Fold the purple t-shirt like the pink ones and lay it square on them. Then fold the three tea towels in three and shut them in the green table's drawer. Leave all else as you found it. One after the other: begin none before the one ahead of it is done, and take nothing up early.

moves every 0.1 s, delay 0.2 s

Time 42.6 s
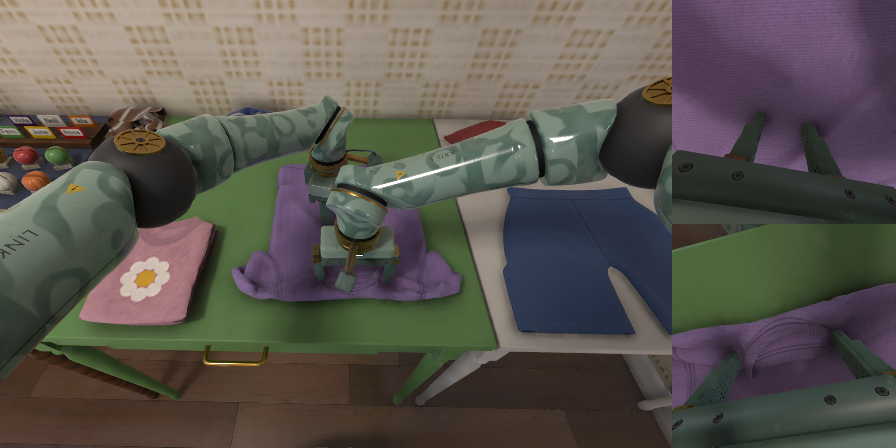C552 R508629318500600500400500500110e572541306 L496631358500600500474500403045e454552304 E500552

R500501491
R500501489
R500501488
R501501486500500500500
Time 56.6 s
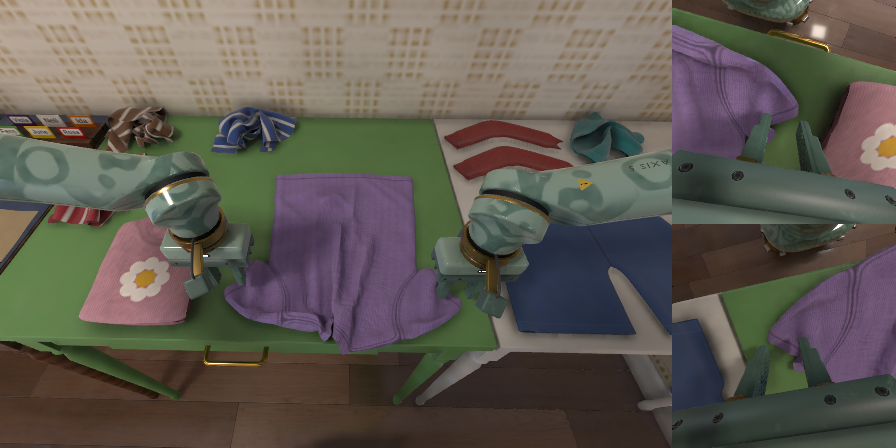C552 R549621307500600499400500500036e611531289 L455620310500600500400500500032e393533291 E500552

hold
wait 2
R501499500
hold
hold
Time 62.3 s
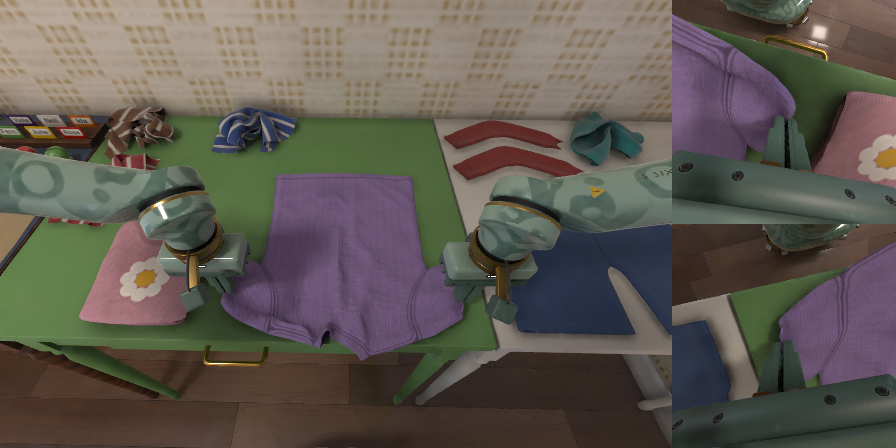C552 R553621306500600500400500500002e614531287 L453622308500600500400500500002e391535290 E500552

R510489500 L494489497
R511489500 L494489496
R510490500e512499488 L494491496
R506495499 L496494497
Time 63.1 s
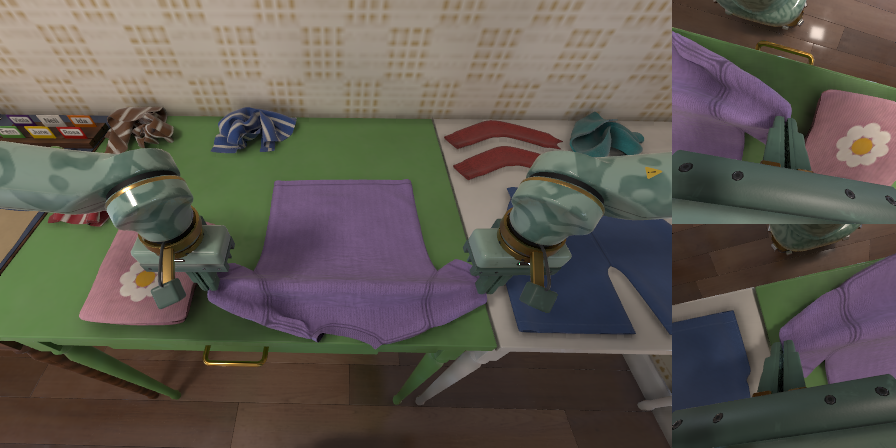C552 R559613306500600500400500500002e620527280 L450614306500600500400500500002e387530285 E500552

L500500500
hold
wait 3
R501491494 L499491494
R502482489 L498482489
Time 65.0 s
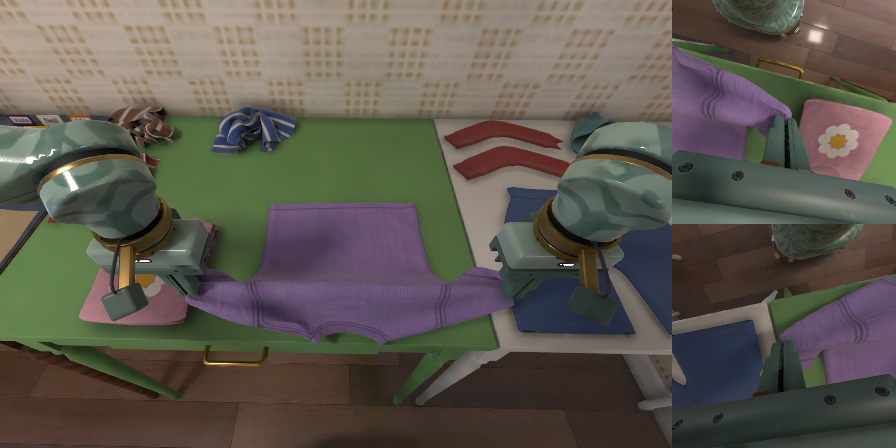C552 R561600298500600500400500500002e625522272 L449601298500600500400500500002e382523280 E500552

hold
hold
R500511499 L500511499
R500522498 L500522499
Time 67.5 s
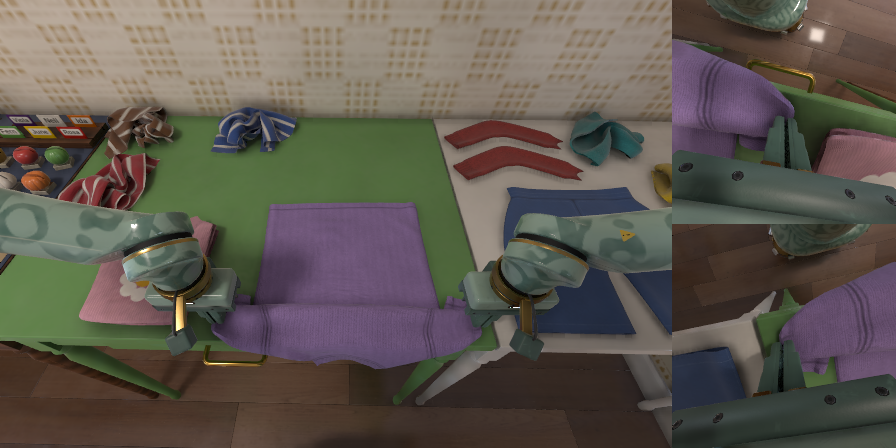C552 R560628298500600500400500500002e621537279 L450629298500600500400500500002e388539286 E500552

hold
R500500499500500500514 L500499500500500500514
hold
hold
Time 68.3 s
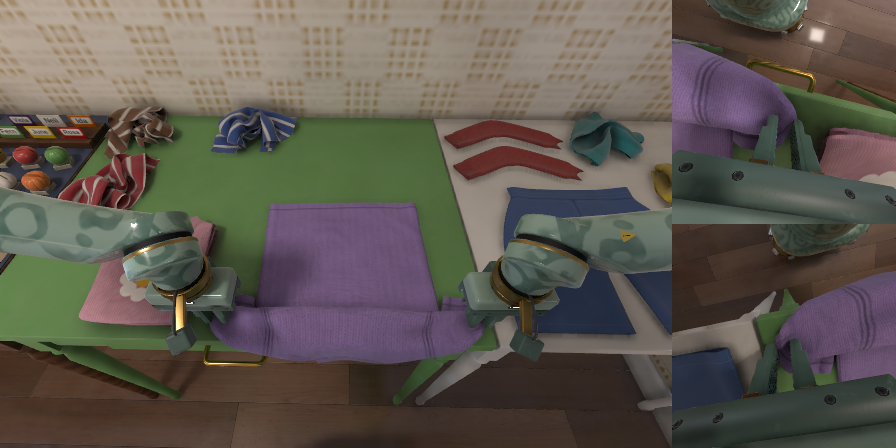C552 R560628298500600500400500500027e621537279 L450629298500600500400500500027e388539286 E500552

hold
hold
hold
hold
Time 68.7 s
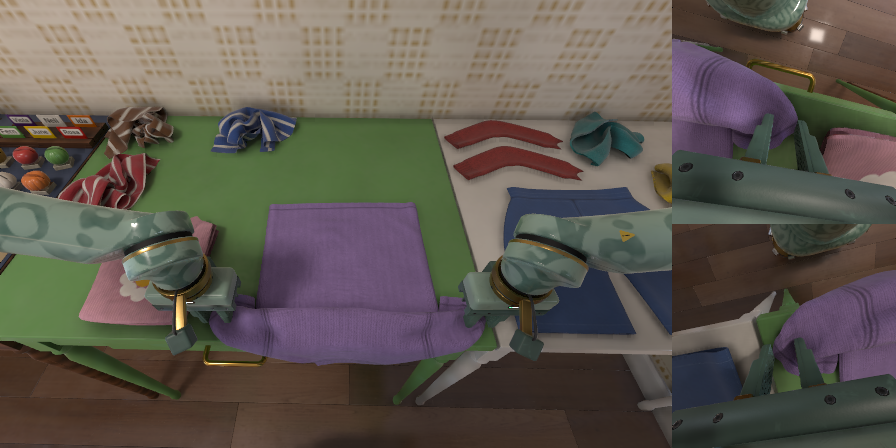C552 R560628298500600500400500500026e621537279 L450629298500600500400500500026e388539286 E500552

hold
hold
hold
hold
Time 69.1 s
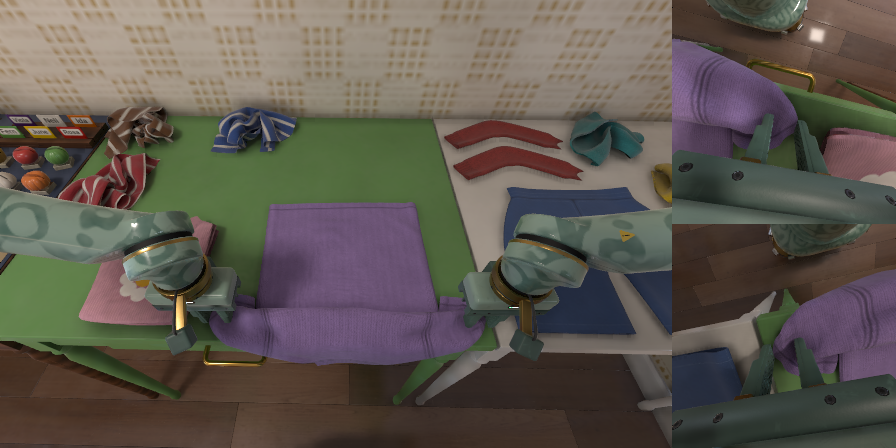C552 R560628298500600500400500500026e621537279 L450629298500600500400500500026e388539286 E500552

hold
hold
hold
hold
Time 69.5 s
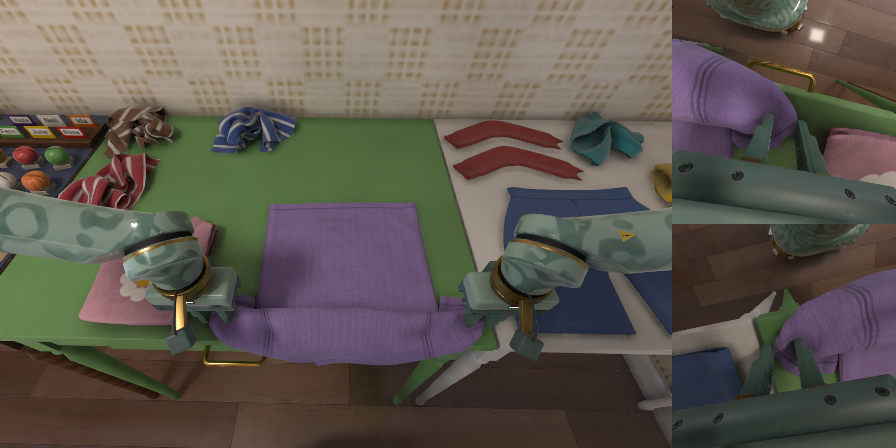C552 R560628298500600500400500500026e621537279 L450629298500600500400500500026e388539286 E500552

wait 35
R500499500
R500494500500500500503 L500494499500500500503
R500486499 L500486499
R500477499 L500478499
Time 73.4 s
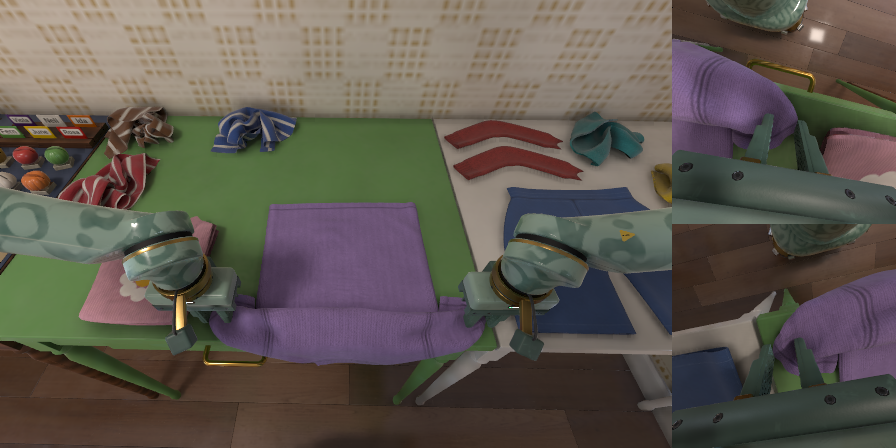C552 R560628298500600500400500500026e621537279 L450629298500600500400500500026e388539286 E500552

R500469499 L500471499
R500467500 L500468500
R499469502500500500504 L500468502500500500504
R498469506 L502468504
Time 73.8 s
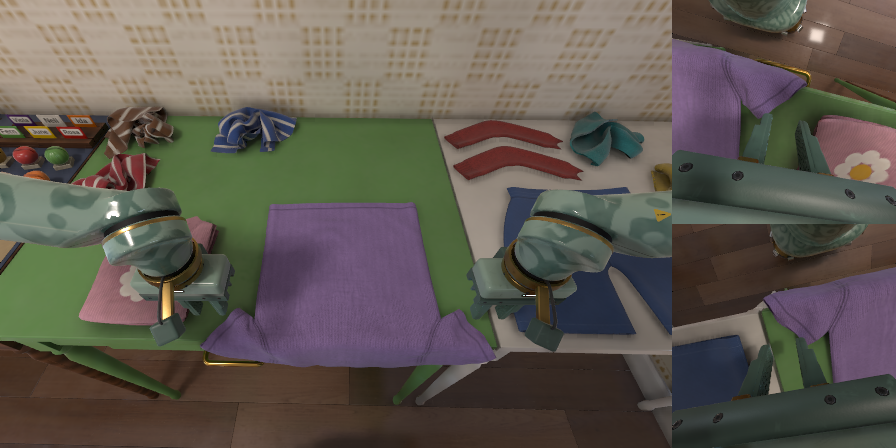C552 R560617298500600500400500499029e623532277 L450618298500600500400500500029e386534285 E500552

R497469509 L504469508
R495468512 L505468512
R493468516500500500504 L506467515500500500504
R492467519 L507465518e509478503
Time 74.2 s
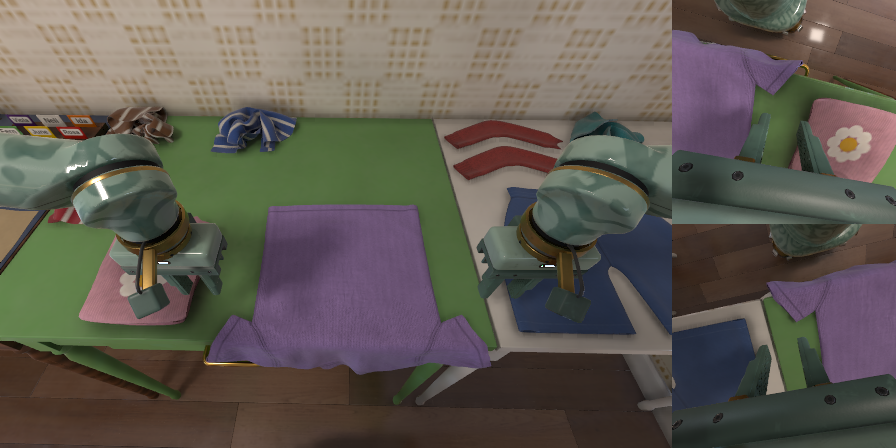C552 R559603301500600500400500500033e624526275 L451604301500600500400500500033e385526283 E500552

R492467521 L508465521
R491465524 L510464524
R490464527500500500503 L511463526
R488463530 L512461529
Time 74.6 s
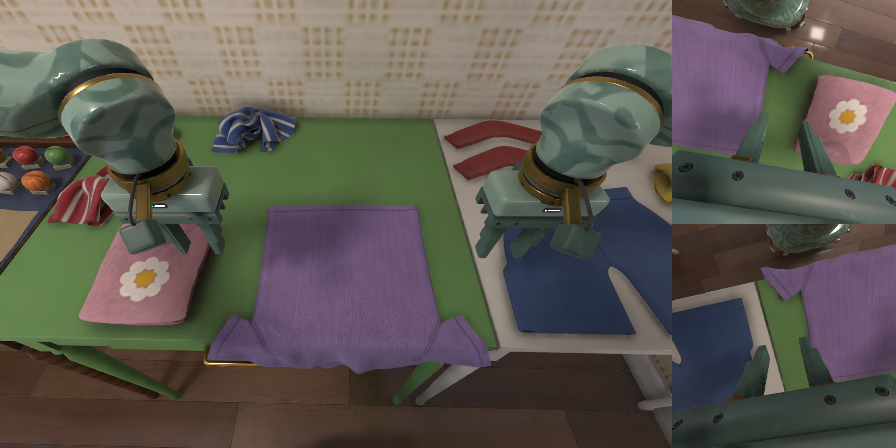C552 R556588310499600500400499500037e620518277 L454589310500600500400500500037e388517284 E500552

R488462531 L512460530500500500503
R491473523 L509471522
R496488510500500500500 L505487510
R499498501
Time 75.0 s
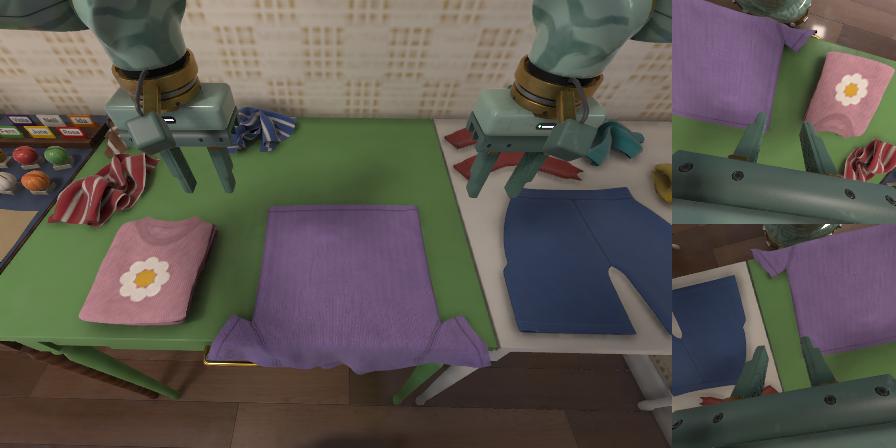C552 R551572323499600500400499500040e612510282 L459572323500600500400500500040e396509287 E500552

hold
L499500499500500500500
hold
hold
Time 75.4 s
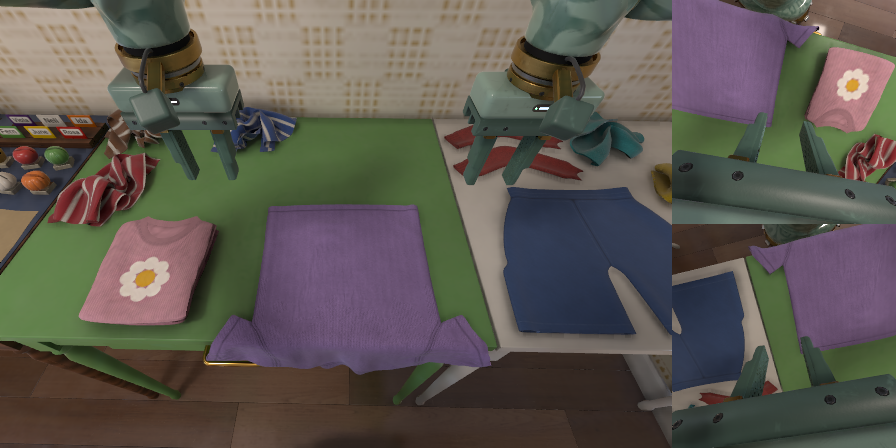C552 R550571324499600500400499500040e610509283 L460571324500600500400500500040e398507288 E500552

hold
R500502500 L500501500
R500507500e500507502 L500507500e499508503
R500513500e502516504 L500514500e498517505
R501519501e503523506 L500520501499500500500e498522506
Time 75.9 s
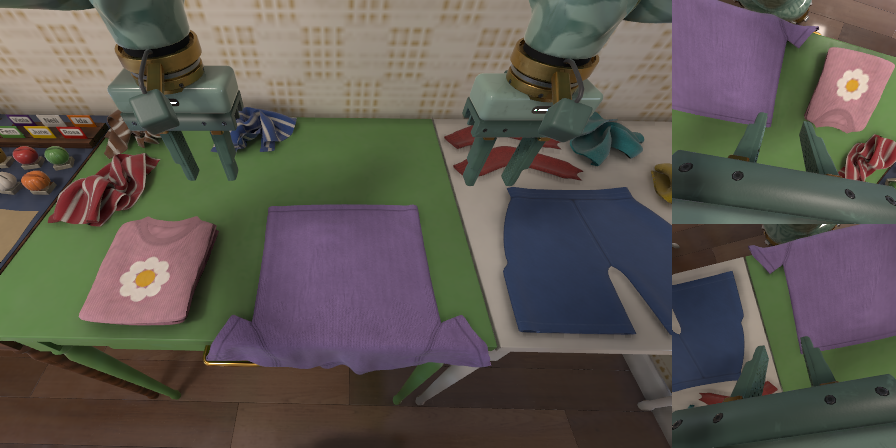C552 R550572324499600500400499500040e610509283 L460571324500600500400500500040e398507288 E500552

R501524501e503527507 L500524501e497525507
R500522500499500500500e503525506 L500522500e497524506
R499520499e503524506 L500520499e497524506
R500521499e504525506 L499521500e497524506
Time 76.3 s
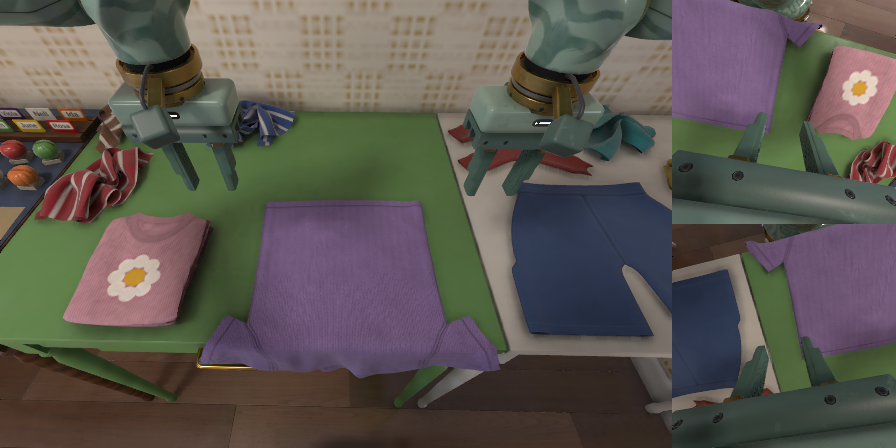C552 R550574321500600499400500500040e612510282 L460573321500600499400500500040e397509287 E500552

R500523500e504527507 L499523500e496526507
R500518500e503523506 L500518500e498523507
R500519499e503523506 L500519499e498522507
R500519499e503523506 L500519499e497522507
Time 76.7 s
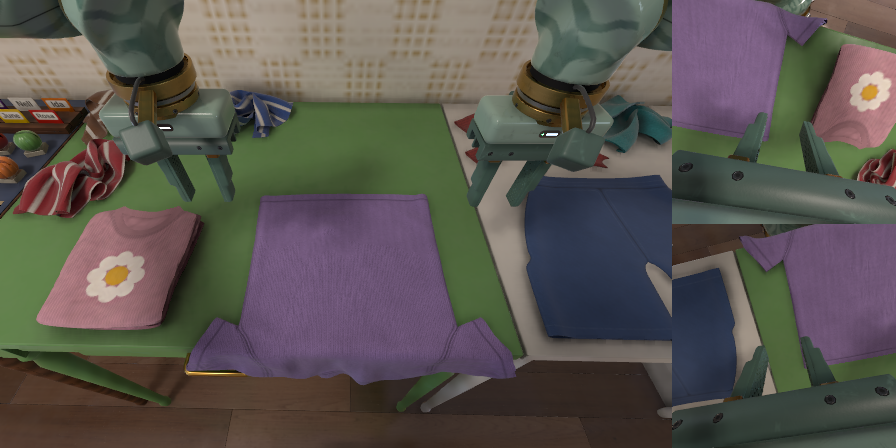C552 R550573317499600499400499500040e613513281 L460573317500600499400500500040e395511286 E500552

R500518500e503522506 L500518500e497521506
R500517500e503521506 L500517499e498520506
R500517499e503522506 L500517499e498521507
R500518499e503523506 L500518499e497522507
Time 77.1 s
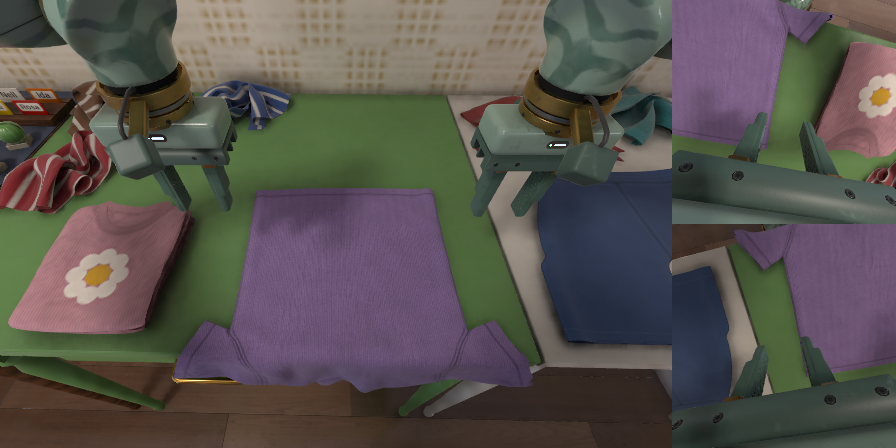C552 R550573312499600499400499500040e615513279 L460573312500600499400500500040e394511284 E500552

R500515499e503520505 L500515499e498520507
R500516499e503522506 L500516499e497521507
R500516499501500500500e504524507 L499517498e497522507
R500512499e503522506 L499512499e497520506
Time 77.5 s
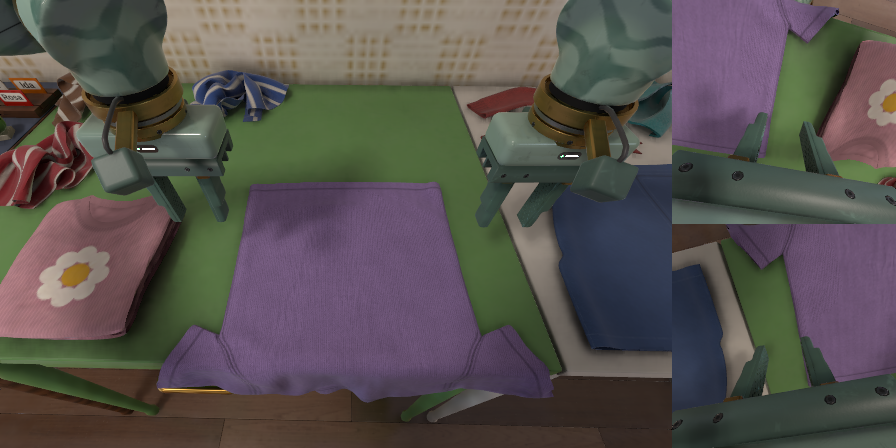C552 R550572307499600499400499500040e616514277 L460572307500600499400500500040e393512282 E500552

R500505498e502514504 L500505498501500500500e498513504
hold
hold
hold
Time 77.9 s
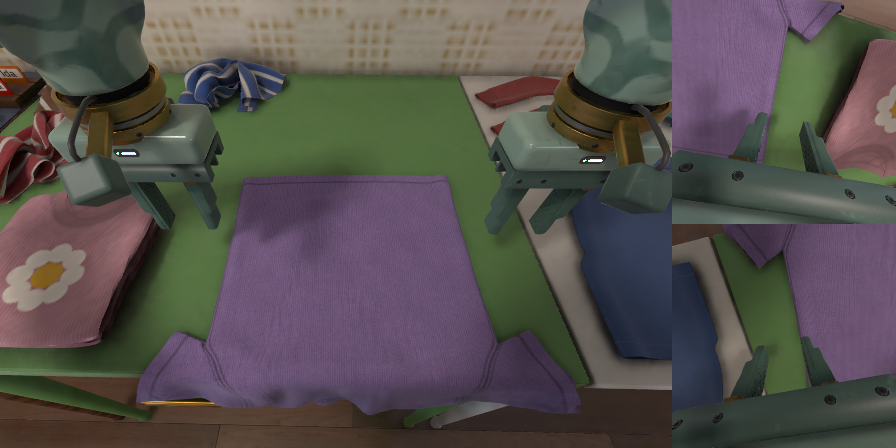C552 R550569303499600500400499500040e617515274 L460568303500600500400500500040e391512280 E500552

hold
hold
R492504520 L508505519
R484508540 L515510537
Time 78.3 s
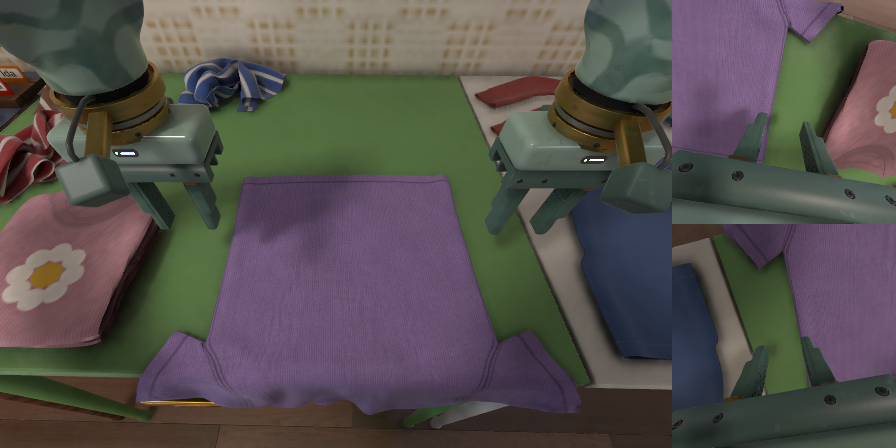C552 R550569303499600500400499500040e617515275 L460569303500600500400500500040e391512280 E500552

R482512546 L516513543
R483511543 L515513540
R485510536 L514512534
R487511532 L512512529
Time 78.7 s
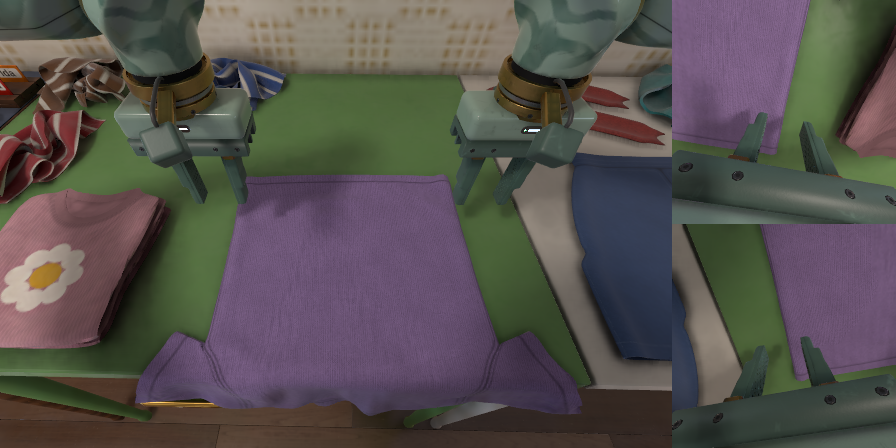C552 R545572316500600499400500500040e609516282 L464572315500600499400500500040e399513286 E500552

R490513526501500499500 L509513524
R492512520 L507513519
R494512514 L506512514
R496512511 L505512510
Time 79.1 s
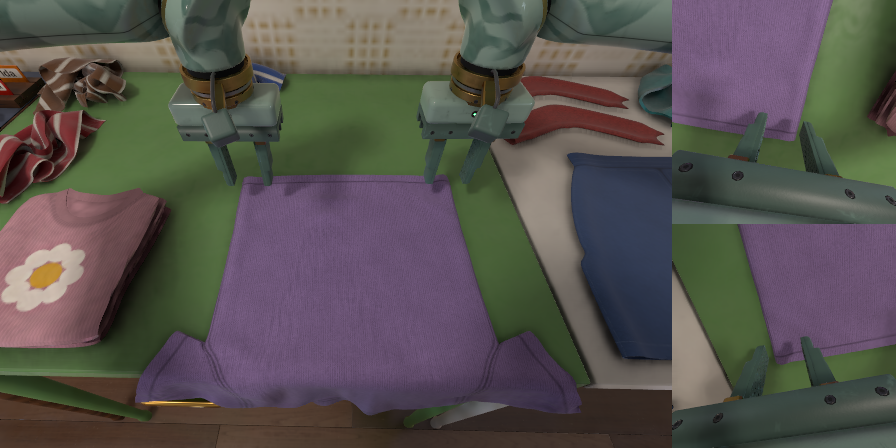C552 R539577330500600499400500500040e599518290 L469578329499600499400499500040e408516292 E500552

R496513509 L503513508
R497512507 L502513507500500500500
R498513504 L502513505
R499513502 L501512502
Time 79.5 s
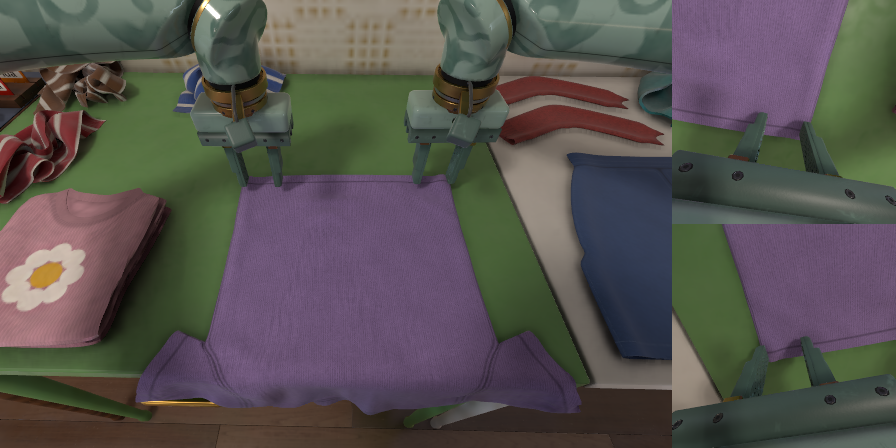C552 R537583336501600500400501500040e595521293 L472585334499600500400499500040e412520295 E500552

R499508501 L500507500
L500502500
hold
hold
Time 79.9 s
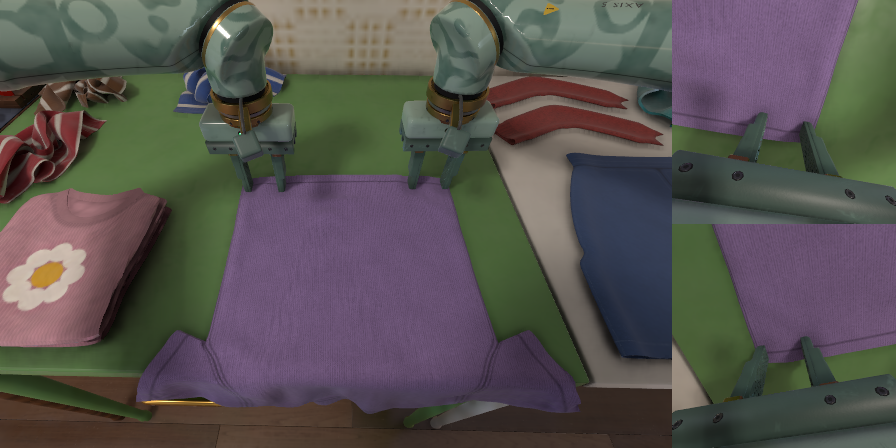C552 R536587338500600500400500500040e594524294 L472589336499600500400499500040e413522296 E500552

R500502507501500500500 L500501508501500499500
R500502515503500500500 L501501516503500499500
R501502518504500500500 L501501519504500500500
R501502518504500500500 L501501519504500500500
R501502519505500500500 L500501520505500500500
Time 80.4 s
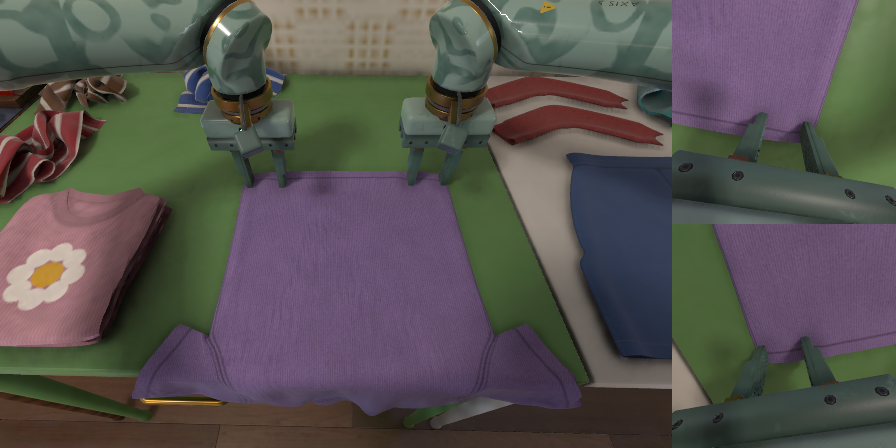C552 R536587340500600501400500500040e593524295 L472589338500600501400500500040e414523296 E500552

R501502519505500500500 L500501520505500500500
R501502519504500499500 L501501520504500500500
R501502519504500499500 L501501520504500500500
R501502519505500500500 L500501520505500500500
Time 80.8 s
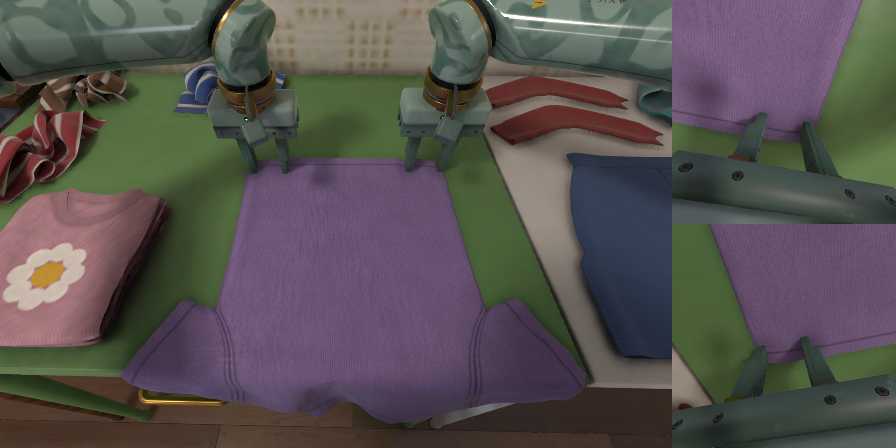C552 R536587349500600508400500500040e591525296 L472588347500600508400500500040e417523298 E500552

R501502519505501500500 L500501520505500500500
R501502519505501500500 L500502520505500500500
R500502519504500500500 L500502520504500500500
R501502518504500499500 L500502519504500500500
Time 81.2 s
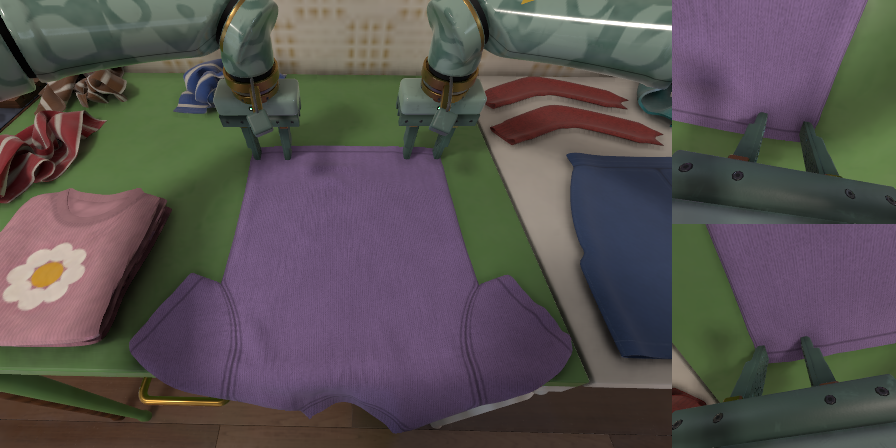C552 R537587356500599514400500500040e587525297 L472588355500599513400500500040e421524299 E500552

R501502519505500499500 L501502520505500500500
R501502519505500500500 L501502520505500500500
R501503517504500500500 L500502518504500500500
R500503511 L500502512
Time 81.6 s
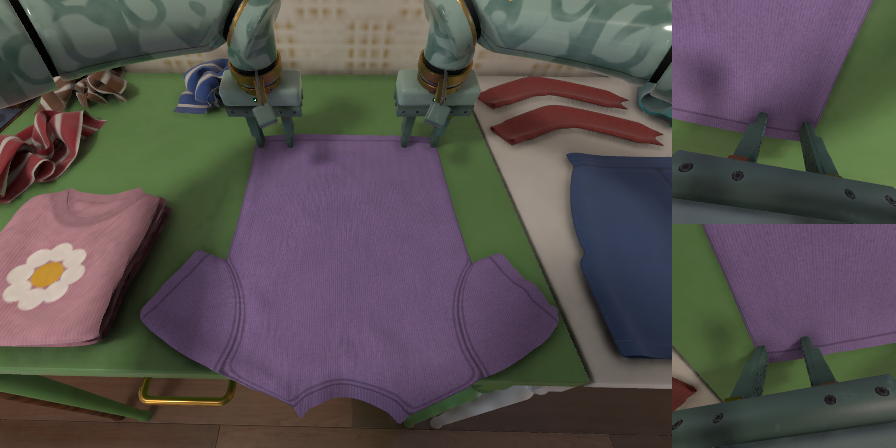C552 R537587364500598520400500500040e584526299 L472588364499598520400499500040e425525300 E500552

hold
hold
hold
hold
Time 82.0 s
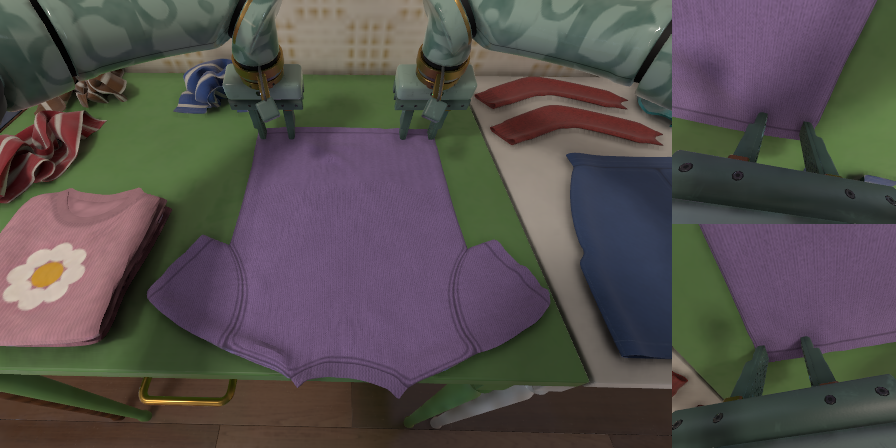C552 R537586369500597524400500500040e581527299 L472588369499597523400499500040e428526301 E500552

hold
R501493501 L500494501
R501484501 L500486500
R500480500 L501480499
R499481498501500500500 L500478497
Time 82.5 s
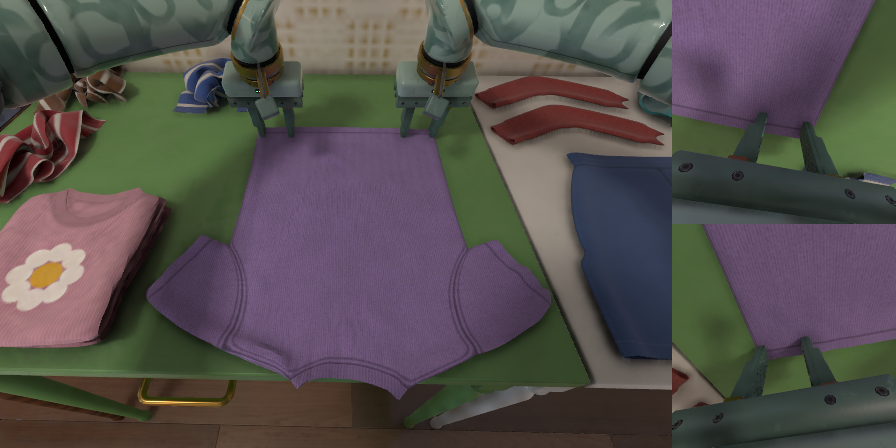C552 R537584369500597524400500500040e581526299 L472586369499597523400499500040e427525300 E500552

R496484499 L500479494500501500500
R493487499502500500497 L500481487499502500497
R487488498504500500500 L499480477497502500500
R482488497505500500497 L499480467495503501497
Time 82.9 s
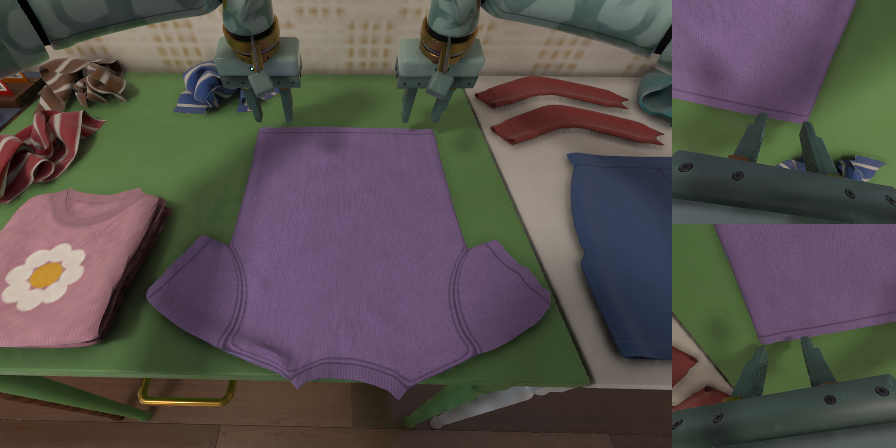C552 R536577369500597525400500500040e581522298 L473578367500597523400499501040e427520299 E500552

R477491496505500500500 L499481458494504501500
R477494497506500500500 L499483456493504501500
R485496498 L500489472
L500496490
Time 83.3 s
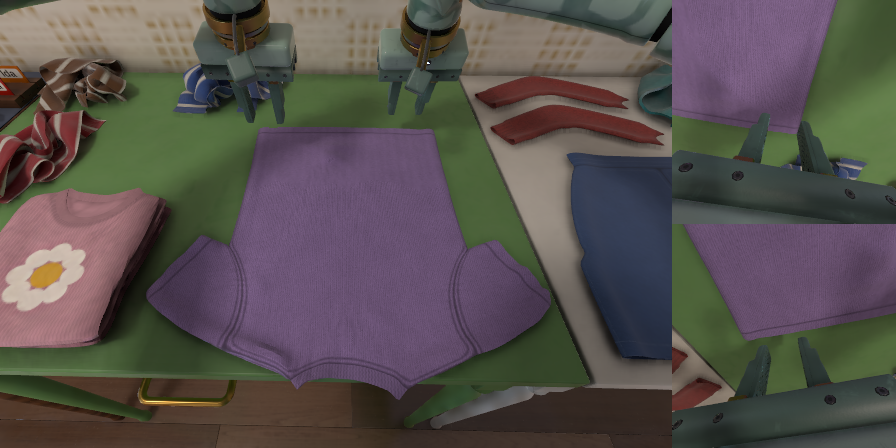C552 R527573368500595532400500500034e579519298 L472569352500599517400499506034e419513296 E500552

L500500498
hold
B500501500
B500510500
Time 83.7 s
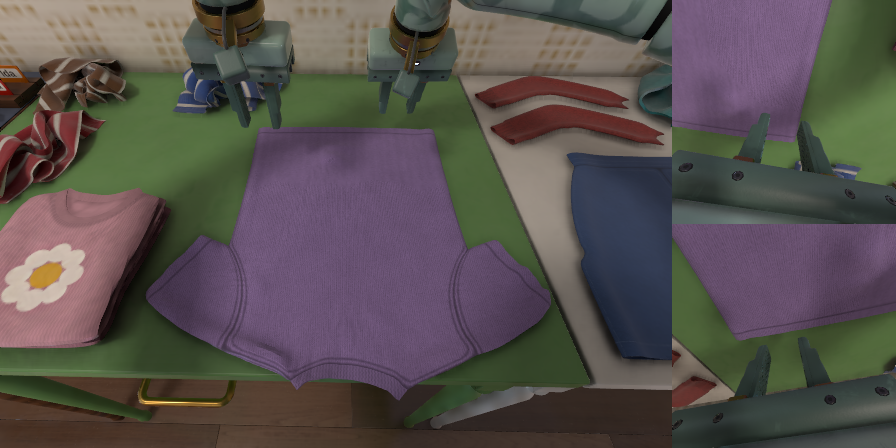C552 R525572368500594534400500500034e577519298 L472568347500599514400499507034e417511294 E500552

B500524500
B500537501
B500541501
B500535500
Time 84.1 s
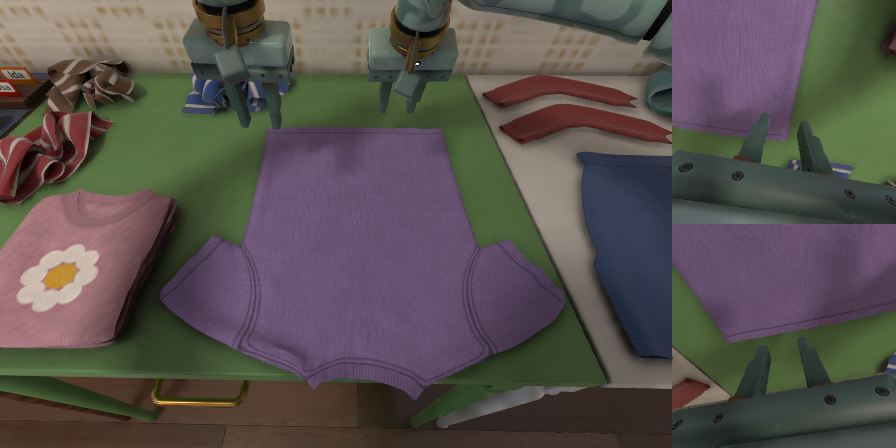C552 R525573368500594534400500500034e579519299 L472568347499599514400498507034e418511294 E500552

B500519500
hold
hold
hold
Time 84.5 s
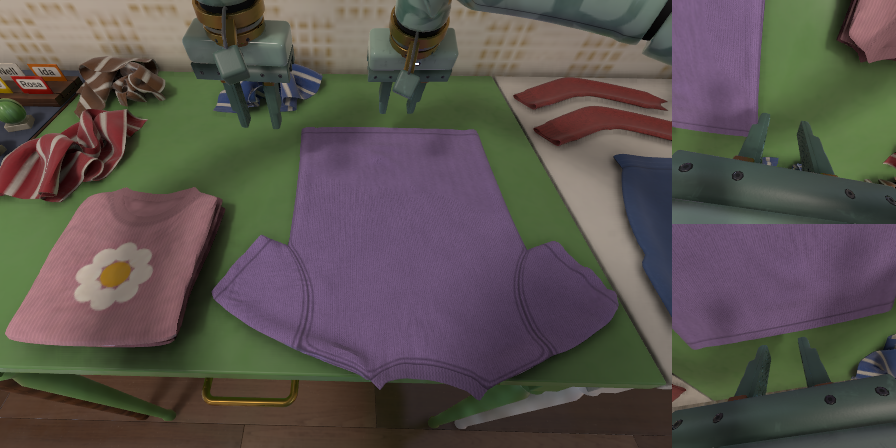C552 R525572368501594534400501500034e578519299 L473568348500599514400499507034e418511294 E500552

hold
hold
hold
hold
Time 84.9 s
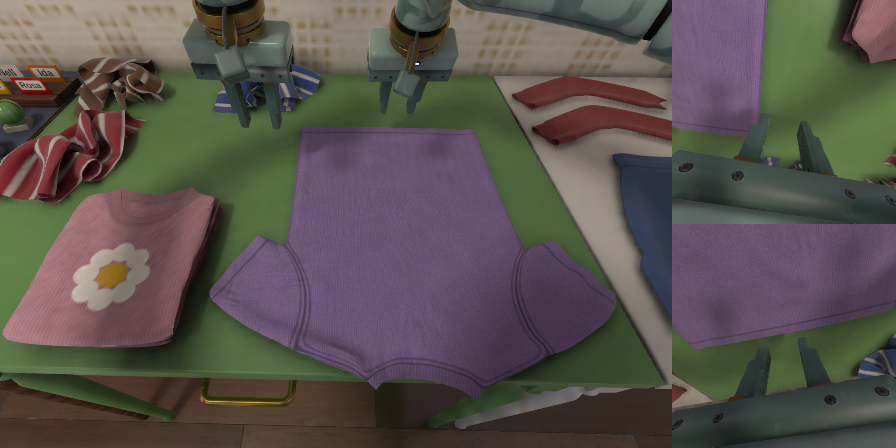C552 R525572368500594534400500500034e578519299 L472568348500599514400499507034e417511294 E500552

hold
R485499499502500500497 L497500482498503500497
R470500498503500500495 L494500465496507501495
R465500498504500500500 L492501460496508501500
R467501498504500500500 L493502460496508501500
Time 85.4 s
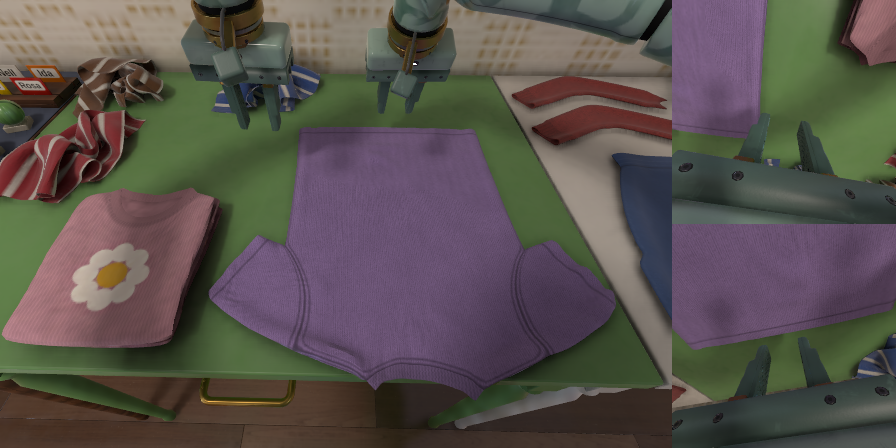C552 R522573368500594535400500500031e575519299 L472568344500599513400499509033e415511293 E500552

R470501499503500500500 L495503463496508501500
R472501499503500500500 L496504464497507501497
R473502499 L496504464497507501500
R475503499502500500496 L497505466497507500500
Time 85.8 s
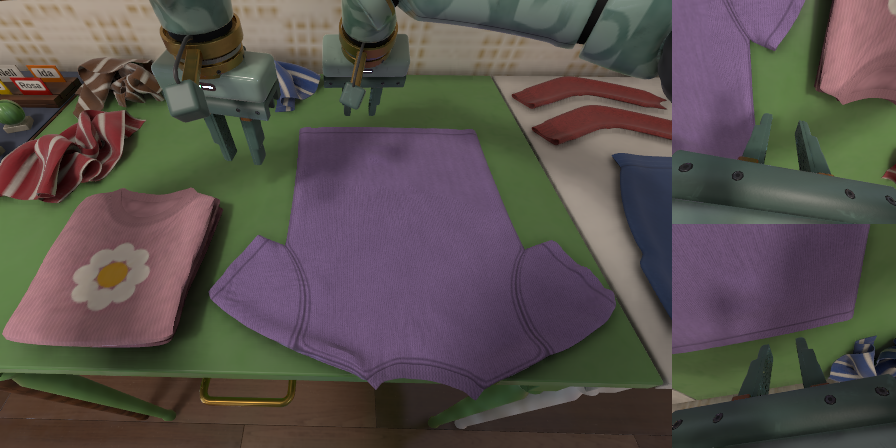C552 R508573367500592539400500500029e565519300 L469569328500600507402498521029e406509289 E500552

R477504500 L497507467497507500500
R478505500502500500500 L497509467497507501500
R479506499 L498511469498506501500
R481506499501500501500 L498512471498506500497
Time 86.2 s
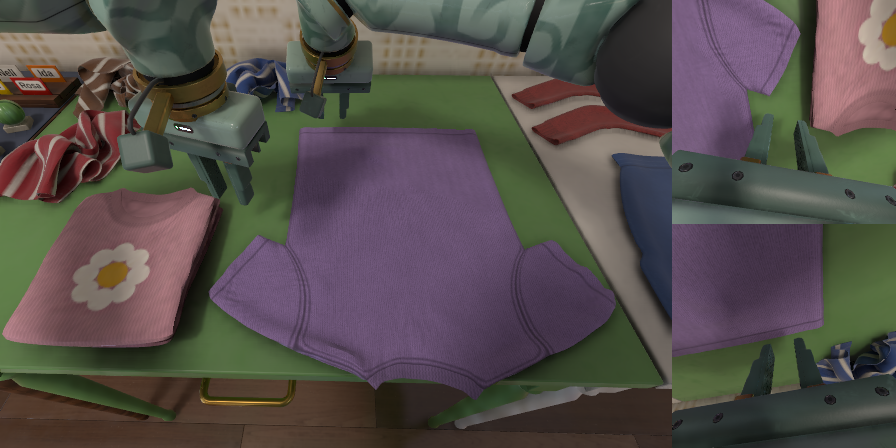C552 R497575367501591542400500500025e555521300 L468571313500600504405499531026e401510286 E500552

R482507500501500501500 L498513471498506500500
R485507500 L499512474498505500500
R491504499 L500507484499503500500
L500502495
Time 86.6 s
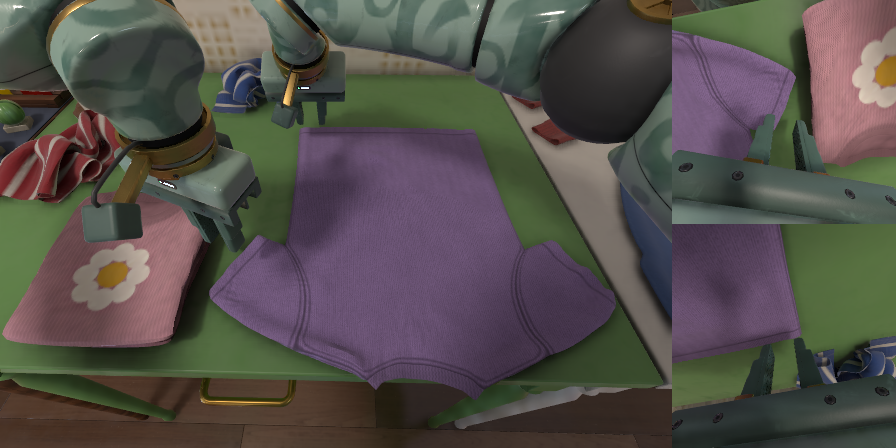C552 R488578367500590543400500500025e546524300 L467576300500600501408500540023e397513285 E500552

R500500499
hold
hold
hold
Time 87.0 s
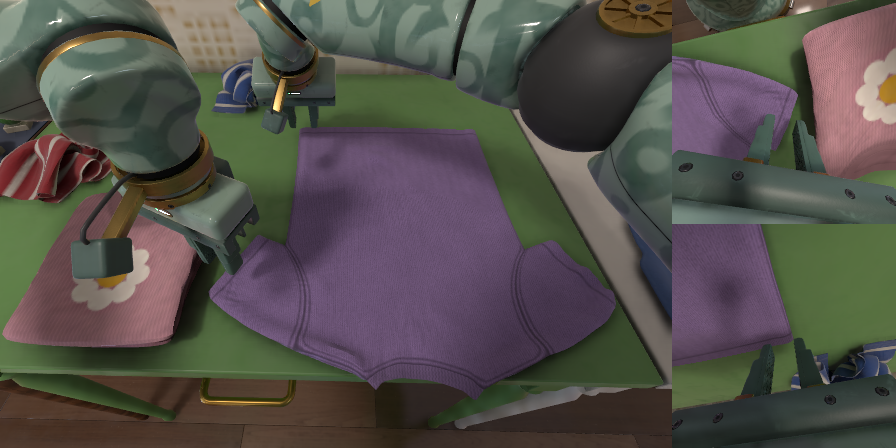C552 R486579367500590544400500500025e544525299 L467578296500600500409500542023e397514285 E500552

R500502502 L501505499500502500503
R500506504 L501511498500504500500
R499508504 L501513498500504500500
R500507503 L500512499
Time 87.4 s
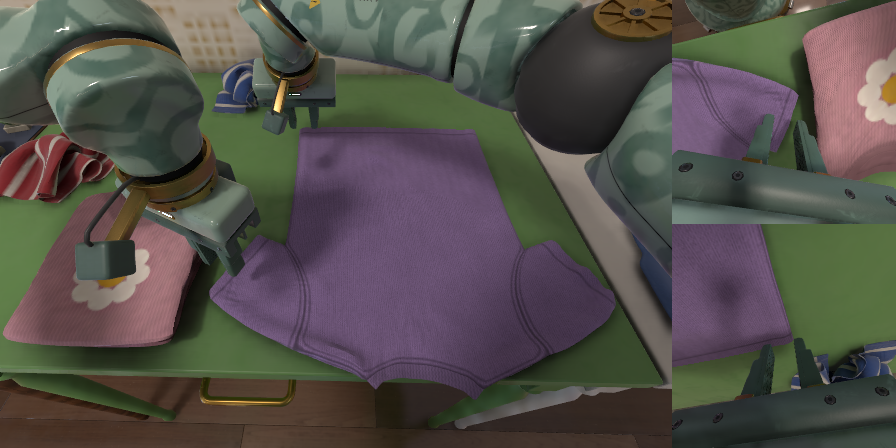C552 R486580368500590543400500500025e543525299 L468580296500600500410500544026e397514285 E500552

R500507501 L500511499
R500508499 L500510499
R500508499 L500509500
R500507500 L500507500
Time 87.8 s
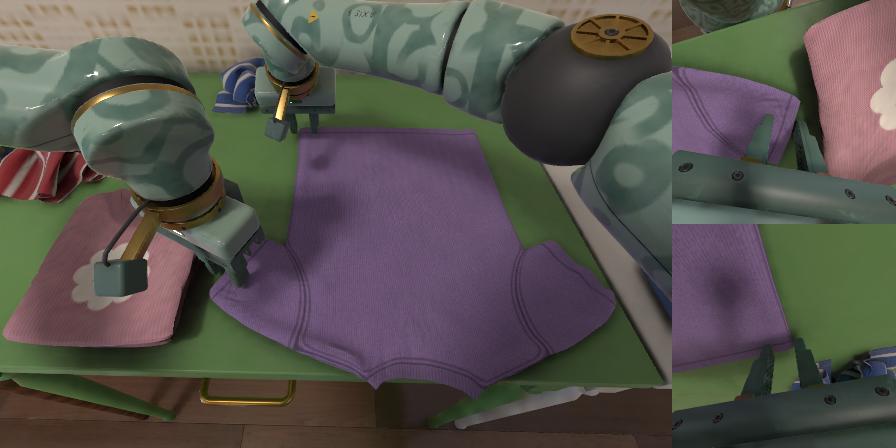C552 R486584369500590543400500500025e542528299 L468586295500600500412500547026e397517286 E500552

R500504500 L501504499
R500502499 L501502499500501500497
L500502500500501500496
hold
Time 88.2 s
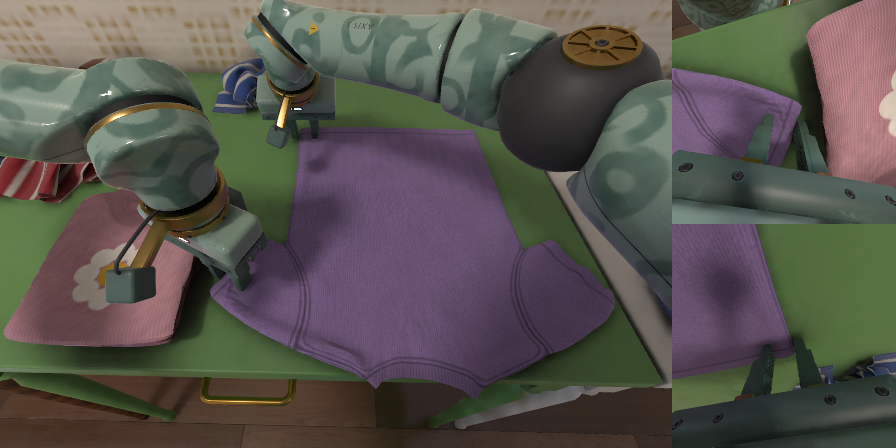C552 R486586369500590544400500500025e542529300 L468588296500600500412500547025e397519287 E500552

L499501500500500500503
hold
hold
hold
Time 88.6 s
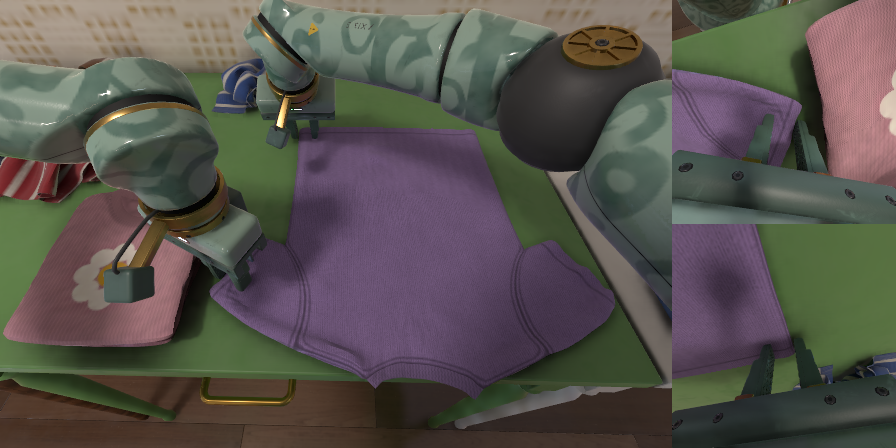C552 R486586369500590544400500500025e542529300 L468588296500600500412500547025e397519287 E500552

R500502499500500500494 L500501499500500501493
hold
hold
hold
R500502500499500500493 L500502500500500500494
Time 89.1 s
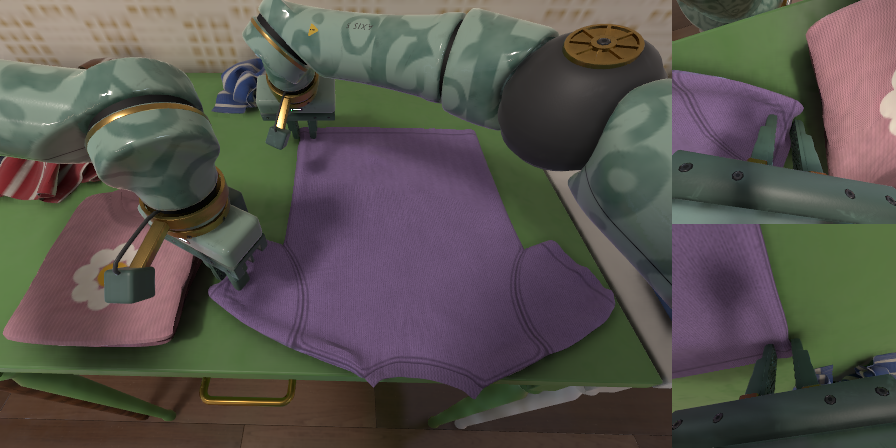C552 R486586369500590544400500500019e542529300 L468588296500600500412500547019e397519287 E500552

hold
hold
hold
R499502499500500500495 L499501500500500500495
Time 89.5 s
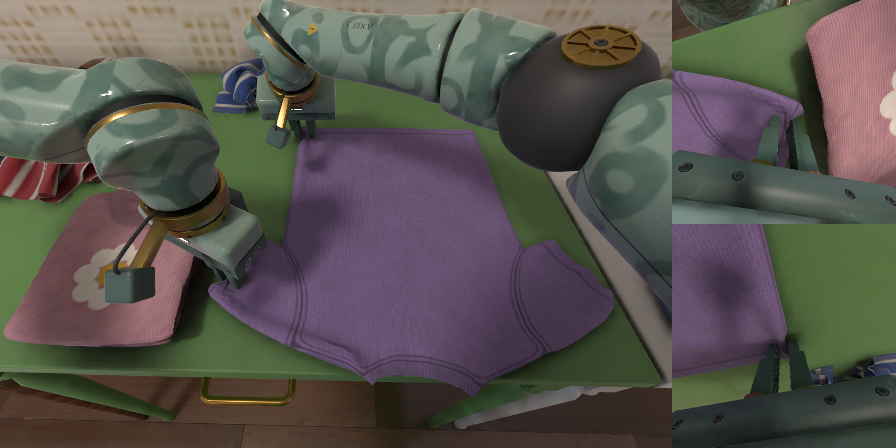C552 R486586369500590544400500500013e542529300 L468588296500600500412500547013e397519287 E500552

hold
hold
hold
R500502500500500501495 L500502500500500500495
hold
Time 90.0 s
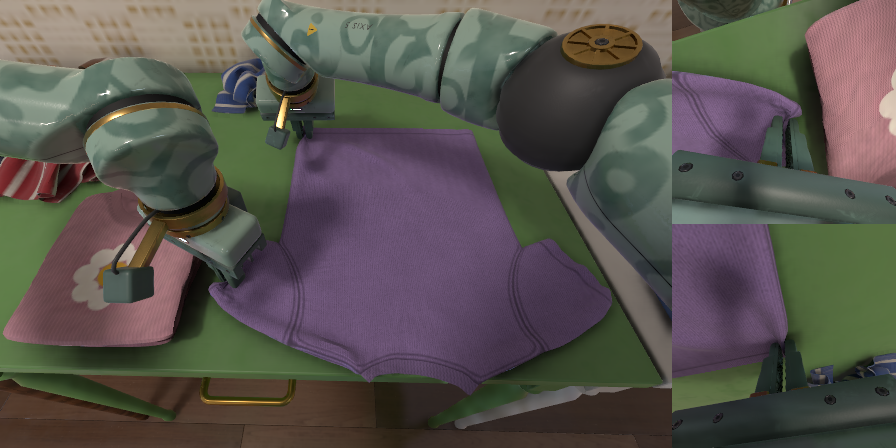C552 R486586369501590544400501500006e542529300 L468588296500600500412500547006e397519287 E500552

hold
hold
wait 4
L506495500500497500500
R500501500 L512488499500494500500
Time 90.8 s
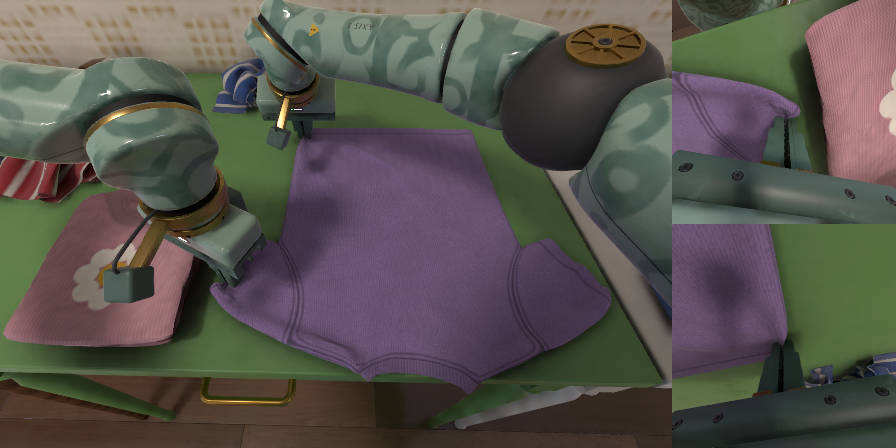C552 R486586369500590544400500500002e542529300 L468588296500600500412500547003e397519287 E500552

R500501500499499501500 L516485499500493500500
R500500500 L515484499500494500500
R501499499500500502500 L515484499500494500500
R502497499500500502500 L515485499500494500500
